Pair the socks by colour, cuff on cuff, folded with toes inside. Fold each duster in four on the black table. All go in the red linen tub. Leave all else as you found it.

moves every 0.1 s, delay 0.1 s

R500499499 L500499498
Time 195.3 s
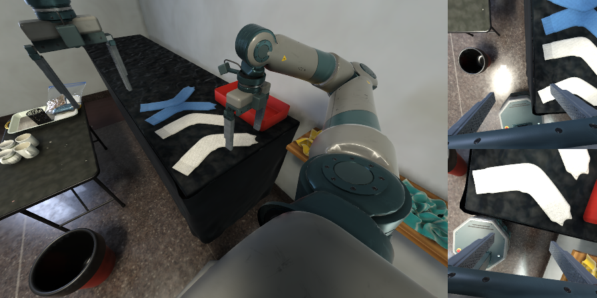C547 R517592349500600500573500569128e594553365 L415558355500600500572500569128e401505272 E456547

E490497
E465490
E431480
E399471
E380466
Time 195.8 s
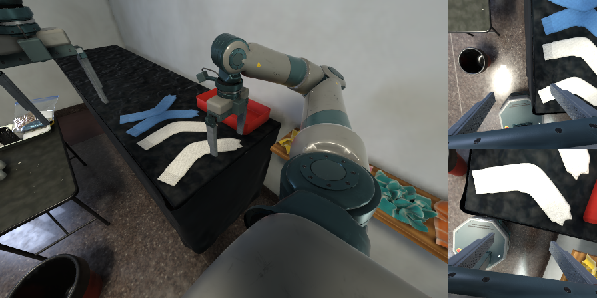C544 R497593350500600500560500580128e571554378 L396559339500600500560500580128e395506255 E447544

E378465
E395470
E428479
hold
hold
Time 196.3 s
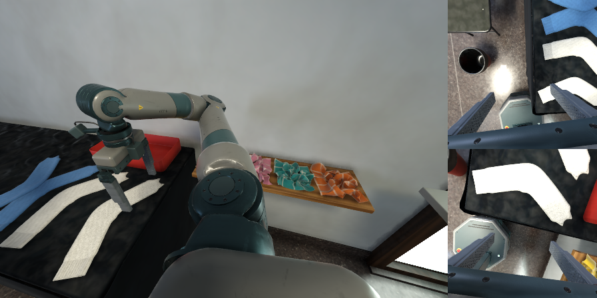C535 R435597330500600500511500599128e484558392 L354563269500600500511500599128e397509196 E416535

hold
hold
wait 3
E509500
E530500
E560500
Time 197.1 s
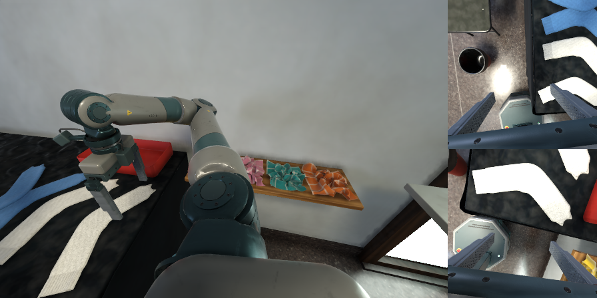C534 R433597328500600500509500600128e481558391 L353563266500600500509500600128e397509194 E415534

E592500
E621500
E644500
E659500
E664500
